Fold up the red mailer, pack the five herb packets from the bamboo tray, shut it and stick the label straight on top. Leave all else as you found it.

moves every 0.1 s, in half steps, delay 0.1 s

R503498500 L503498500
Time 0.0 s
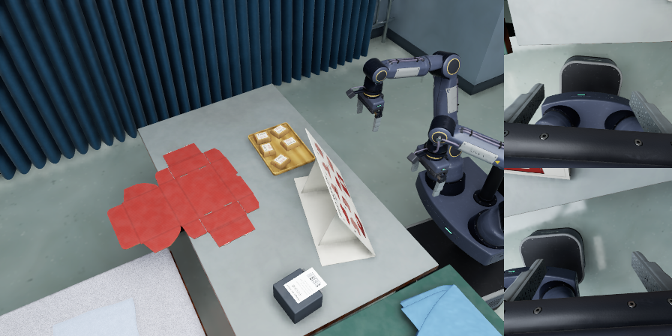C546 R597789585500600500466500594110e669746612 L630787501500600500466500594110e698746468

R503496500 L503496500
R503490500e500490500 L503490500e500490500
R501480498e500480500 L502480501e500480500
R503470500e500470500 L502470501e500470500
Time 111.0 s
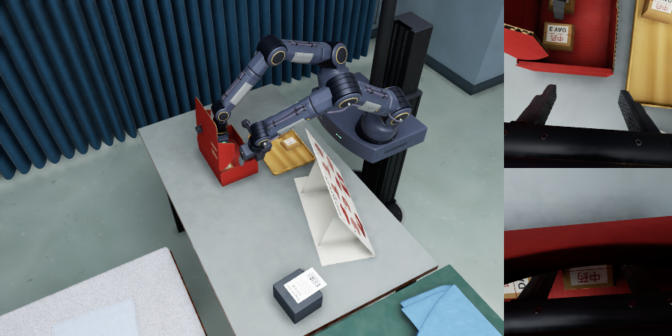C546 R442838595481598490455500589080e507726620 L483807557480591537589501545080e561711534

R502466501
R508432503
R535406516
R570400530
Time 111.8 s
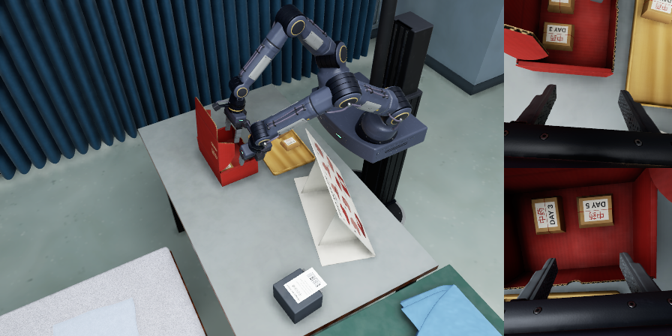C546 R469812600480597490455500589080e530697627 L483807557480591537589501545080e561711534

R646500508502498497500e580460500
R644506517502498494500e572468504
R641512528504496491500e561474508
R636518538506496489500
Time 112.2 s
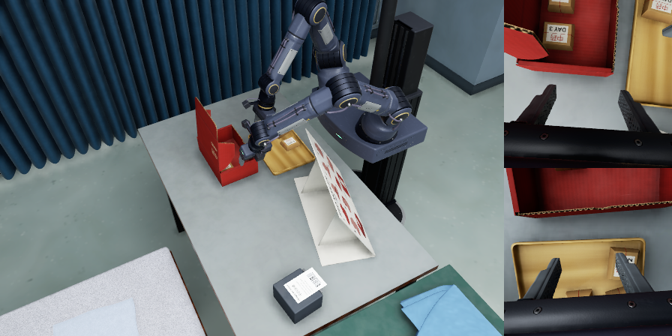C546 R499813602483598491454500589070e546689628 L483807557480591537589501545080e561711534

R631520542507494488500
R614518537506496489500
R577512524505498494500
R541506515504498495500
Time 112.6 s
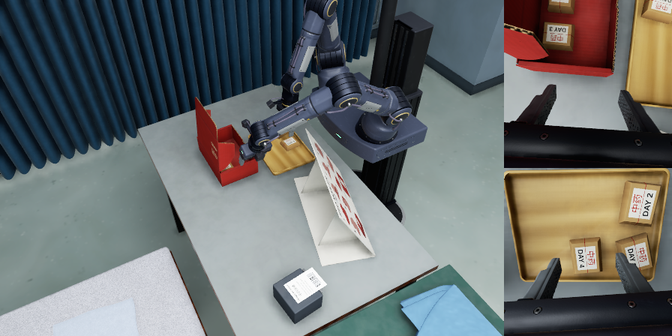C546 R521817609490599494451500587070e552687629 L483807557480591537589501545080e561712534

R515502506
hold
hold
R497536498
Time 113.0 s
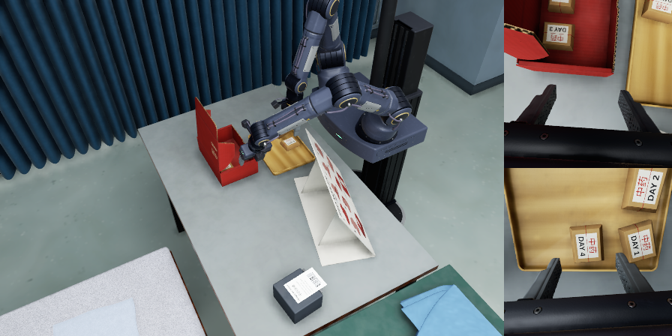C546 R524818610492600495451500587070e554687629 L483807557480591537589501545080e560712534

R494574495499500502500
R492588497
R494578498499500502471
R498552499
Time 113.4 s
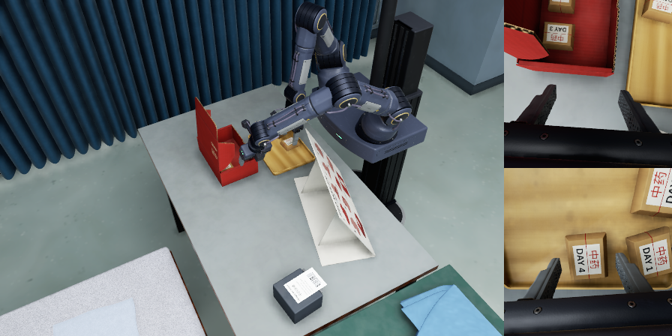C546 R523834609491599495451500587070e539699618 L483808557480591537589501545080e561711534

R500522500
hold
hold
hold
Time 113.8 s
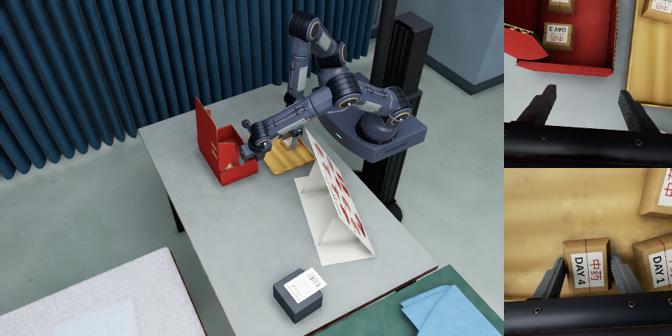C546 R522837608491599495451500587056e536701616 L483807557480591537589501545080e561711534

hold
R502500501
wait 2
R499444502
R493392500
R470378490
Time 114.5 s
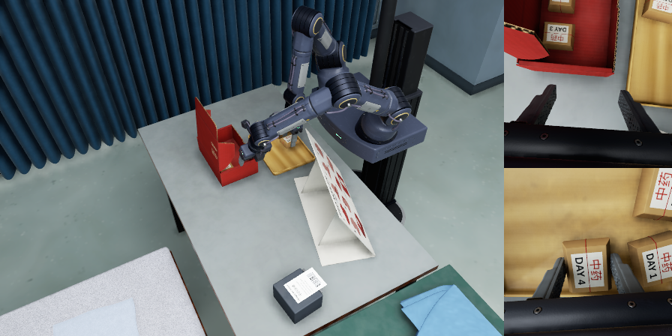C546 R522826608491599494451500587056e545692623 L483807557480591537589501545080e561711534

R437400481501504498500
R403438470501506498500
R380470461500506500500
R373490453
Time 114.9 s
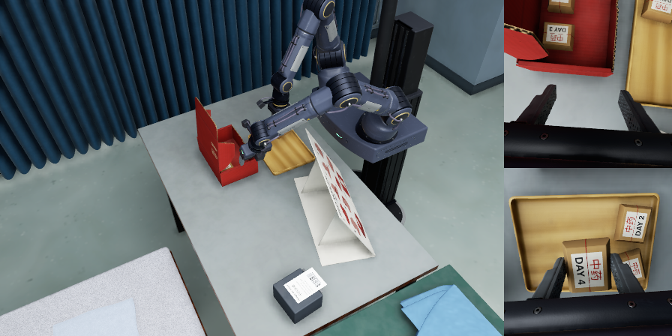C546 R503812603491600495453500588056e547689628 L483807557480591537589501545080e560712534

R374496444499504502500
R383500433e444556448
R392512427
R412544435
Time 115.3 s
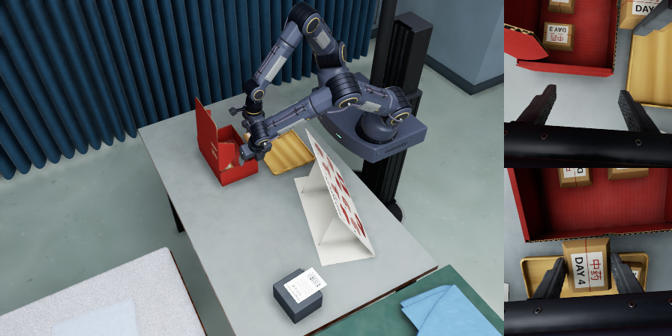C546 R481812592491600495455500589056e537697622 L483807557480591537589501545080e561711534

R435580450
R464606471499500502500
R487612488
R500578497
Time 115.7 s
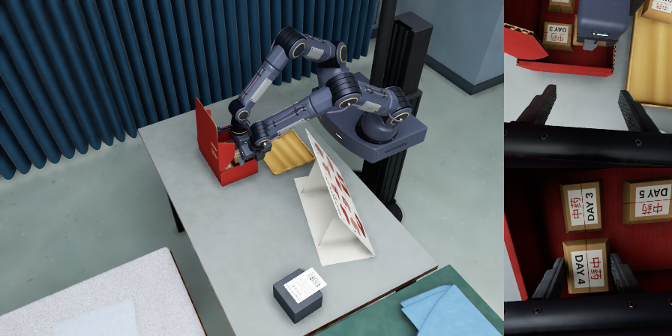C546 R468830583492600496455500589056e524714612 L483807557480591537589501545080e561711534

R503532502
R503506502
hold
hold
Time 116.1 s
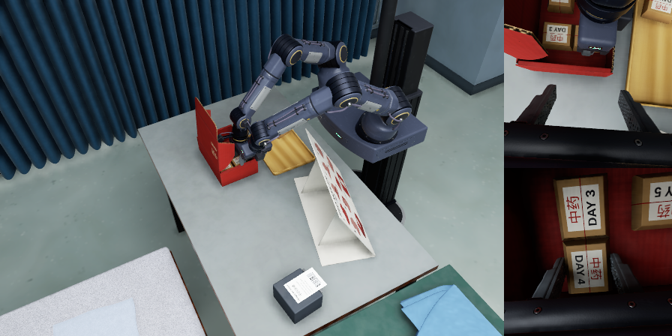C546 R468837583490599495455500589056e521720609 L483807557480591537589501545080e561711534

R503506502501500498513
hold
hold
hold
hold
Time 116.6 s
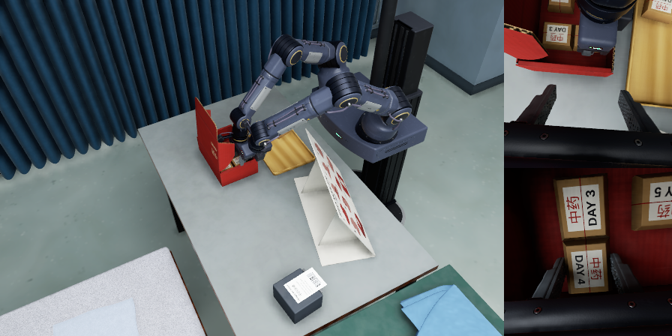C546 R468837583490599495455500589063e521721609 L483807557480591537589501545080e560711534

R503498502
R503478502
R503446502
R506410509
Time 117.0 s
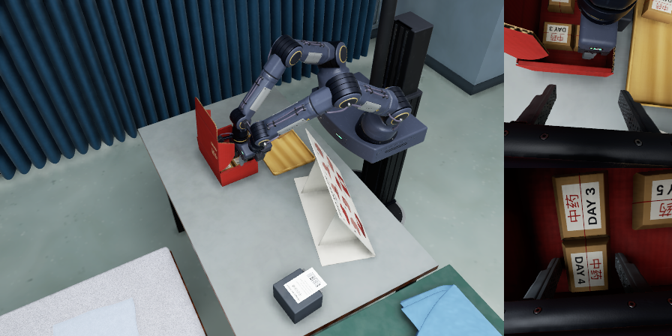C546 R468835583491599495455500589069e522718610 L483807557480591537589501545080e561711534

R516384522
R534394552
R553434594e541420563
R571472620500498500500e535430571
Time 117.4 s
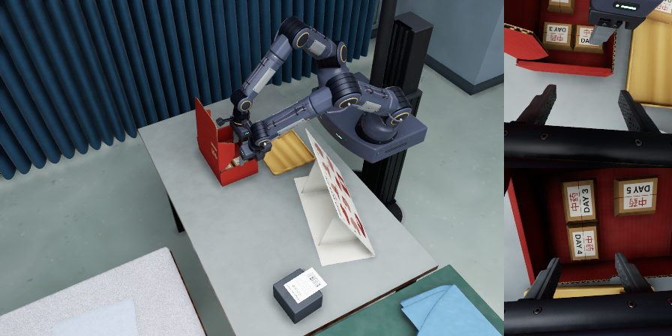C546 R472816588490599495455500589069e529704618 L483807557480591537589501545080e561711534

R582496621500492500500e528442573
R595508617501486498500e522450574
R609516605501478498500e520458570
R611520592500474500500
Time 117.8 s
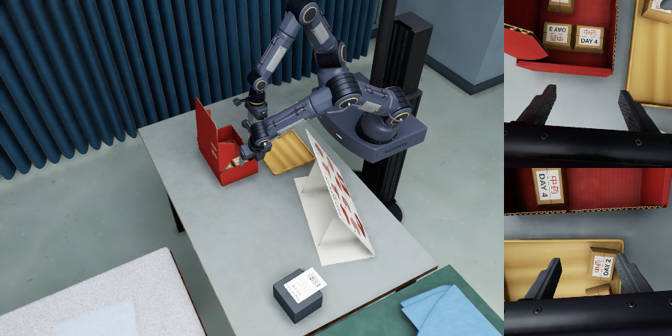C546 R492813615491599494448500586069e538688637 L483807557480591537589501545080e561711534

R608520583500474500500
R584514562501480498500
R548508536503488500500
R521504515503494500500
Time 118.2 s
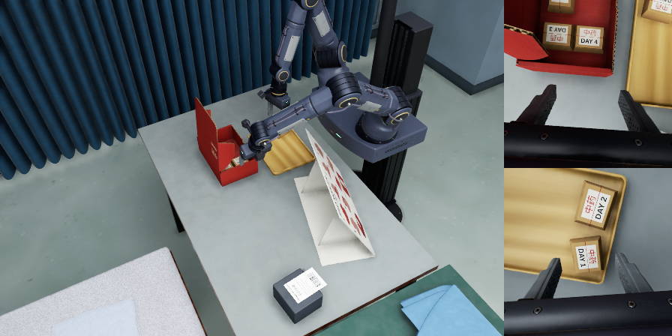C546 R512817629492599492435501576069e540685647 L483807558480591537589501545080e560711534

R508502506
hold
hold
hold
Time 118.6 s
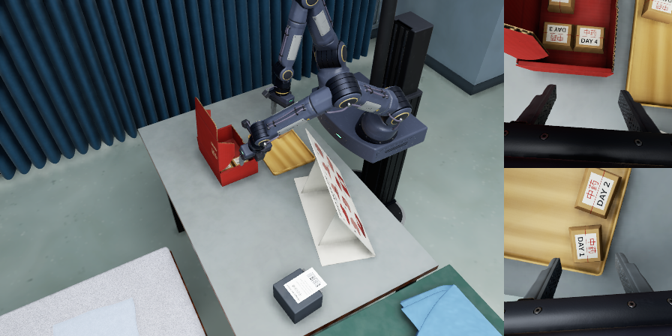C546 R513818631492599493433500575069e540685646 L483807557480591537589501545080e560711534

R503530492
R504560488
R504572488
R502562491
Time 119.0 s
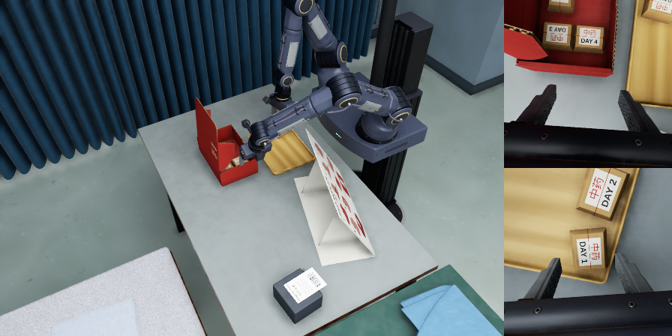C546 R514828629492600494434500575069e529692639 L483808557480591537589501545080e560711534

R502540494
R502520497
R506506495
R510504493
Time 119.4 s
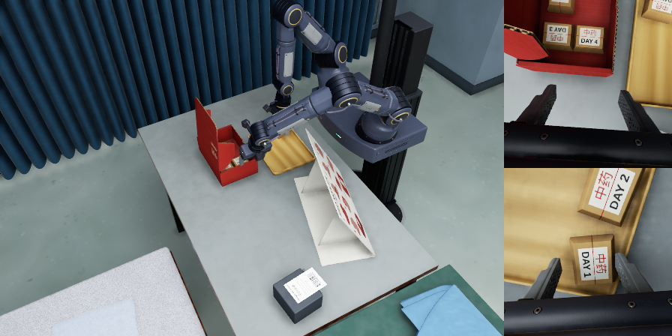C546 R514834627492599493434500575069e523697636 L483807557480591537589501545080e561711534

R509512492
R504520495498500499471
R500516500
R499508502
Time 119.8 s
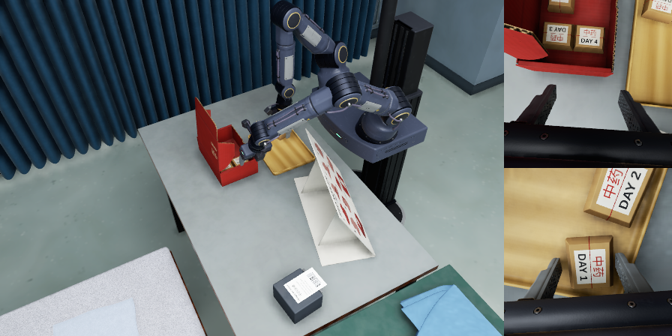C546 R515837626493599493434501575069e520701634 L483807557480591537589501545080e561711534

hold
hold
hold
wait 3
R500444500
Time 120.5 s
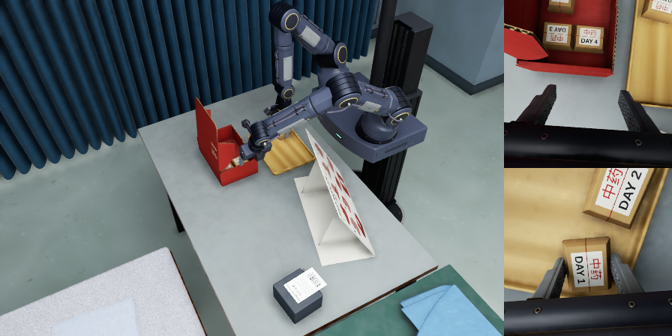C546 R515837626493599493434501575056e520701634 L483807557480591537589501545080e561711534

R495390496500502503500
R474376481499508502500
R444398461500516500500
R411436442501522498500
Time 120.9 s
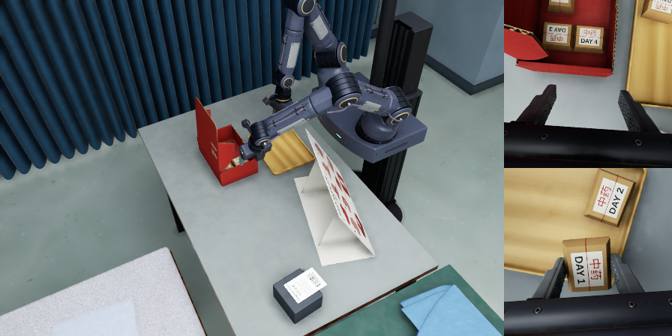C546 R511818624492599492436501577056e541685642 L483807558480591537589501545080e561711534

R391472432503526500500
R380492434500526500500
R378498440499520502500e451548441
R375500454499512502500e441554452
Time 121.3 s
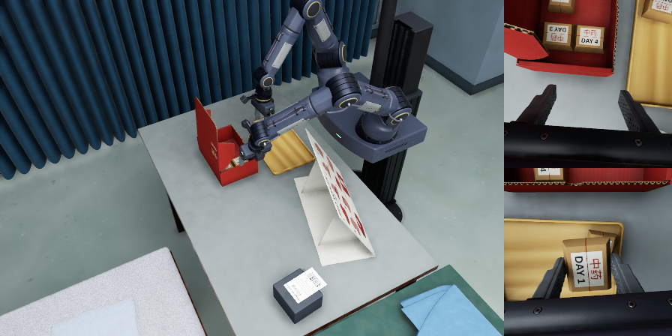C546 R487812610492600495451500587056e535693630 L483808557480591537589501545080e560711534

R375510464499506502500e430562463
R389544475e421574469
R416578485499502502500
R452606491
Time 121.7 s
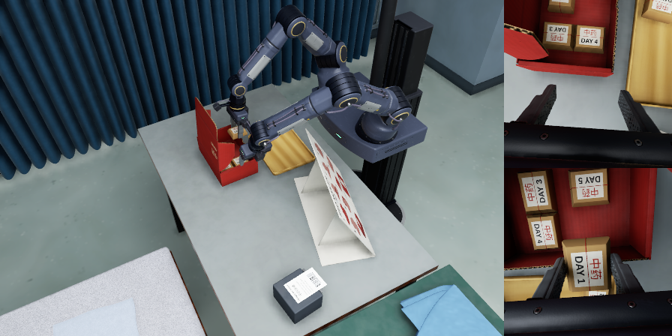C546 R465816604491600495455500589056e524703625 L483807557480591537589501545080e561711534

R482614497
R500580500
R503532502
hold
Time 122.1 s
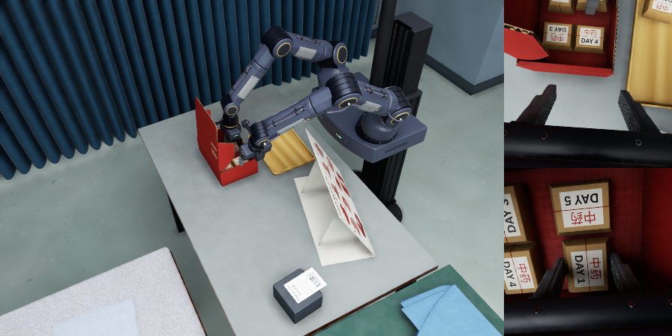C546 R458837603491599495456500590056e512719620 L483807557480591537589501545080e561711534

hold
R502500501
hold
R502500501500500500513
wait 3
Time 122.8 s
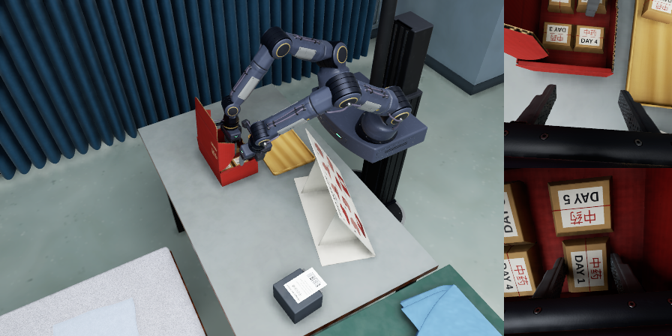C546 R458837603490599495455501590056e512719621 L483807557480591537589501545080e561711534

hold
hold
R502494501
R502464501
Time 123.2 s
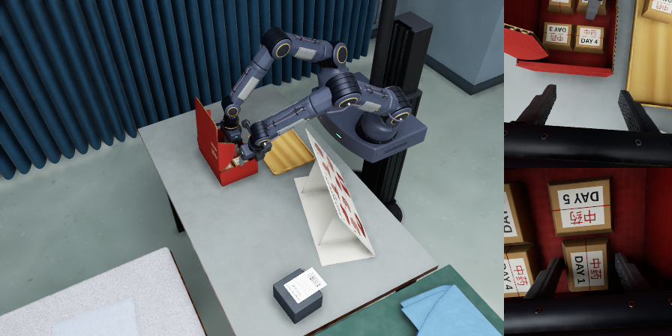C546 R458837603491599495455500590069e512719621 L483807557480591537589501545080e561711534

R503430502
R510400503
R524390508
R560412517
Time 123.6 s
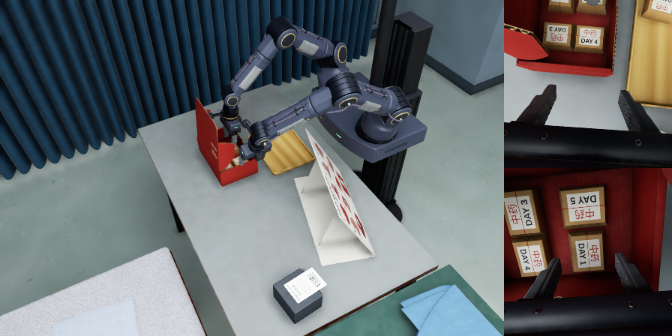C546 R459822603490599495456500590069e517710623 L483807557480591537589501545080e561711534

R596446529e572434521
R614480537501504498500
R615500546501508498500
R599520558501516498500
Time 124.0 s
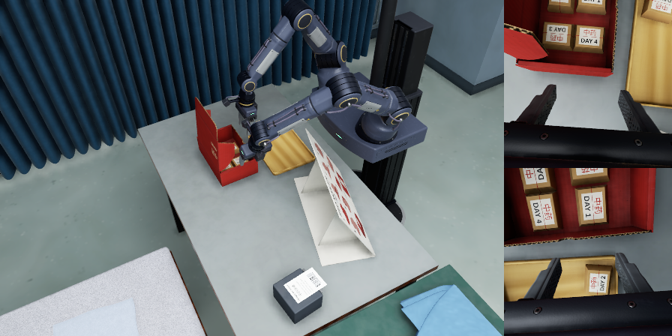C546 R479812609490599495457501590069e532696628 L483807557480591537589501545080e561711534

R578528566500522500500
R549522549500518500500
R527512527501512498500
hold
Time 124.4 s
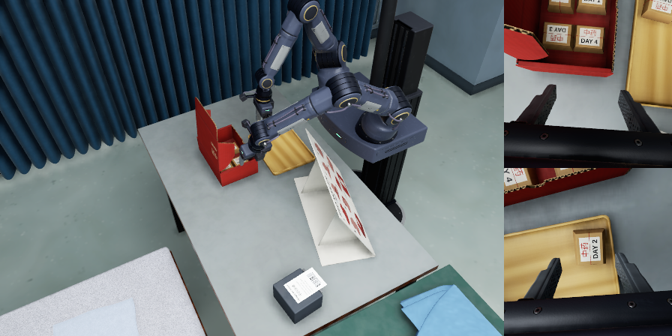C546 R494817620490599496470501595069e537691633 L483807557480591537589501545080e561711534

hold
R502500501
hold
R502504501
R501530496
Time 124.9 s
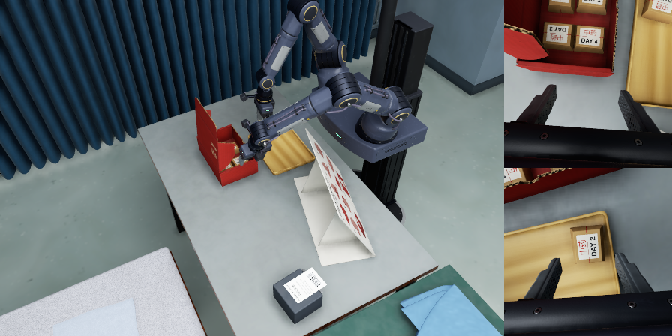C546 R494818620490599497470500596069e537691632 L483807557480591537589501545080e561711534

R500558490500498503500
R497570490
R498564493
R500542497
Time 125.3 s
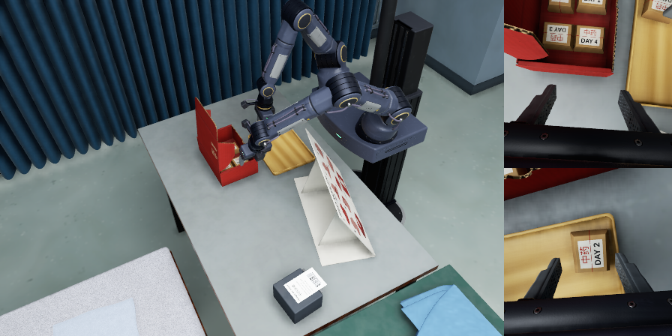C546 R493830618490599497470499595069e527700627 L483807557480591537589501545080e561711534

R501520498
R504506495
R503504492
R502510494
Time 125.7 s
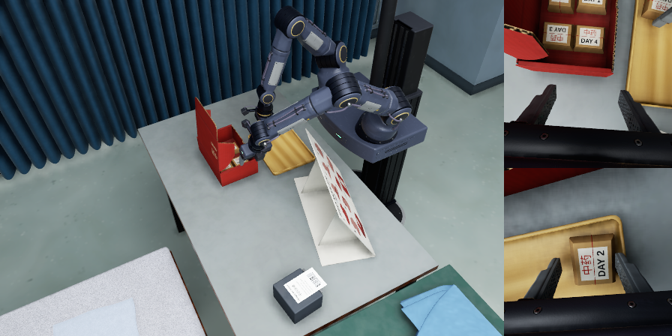C546 R493834618489599497470500595069e525702626 L483807557480591537589501545080e561711534

R500518497500500500471
R500518500
R500510500
hold
